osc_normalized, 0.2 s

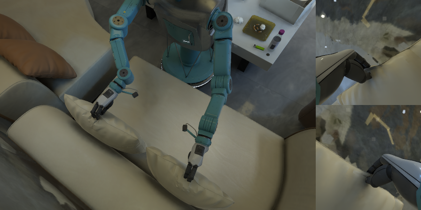R 878 8 852, 69 -6 -72, 72 -6 69, 2, tips 11 43 122, 17 59 126, 3 60 125. L 876 472 859, 72 10 -68, -65 -26 -72, 2, tips 10 -39 123, 19 -54 125, 4 -57 126. Camera 994 476 1777, -31 -27 -91, -57 82 -6

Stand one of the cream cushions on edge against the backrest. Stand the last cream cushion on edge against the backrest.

[0.042, -0.003, -0.007, -0.004, -0.009, -0.008, 1.00, 0.000, 0.000, 0.000, 0.000, 0.000, 0.000, 0.000, 0.000, 0.000, 0.041, -0.010, 0.010, -0.004, -0.007, 0.005, 0.99, 0.000, 0.000, 0.000, 0.000, 0.000, 0.000, 0.000, 0.000, 0.000]
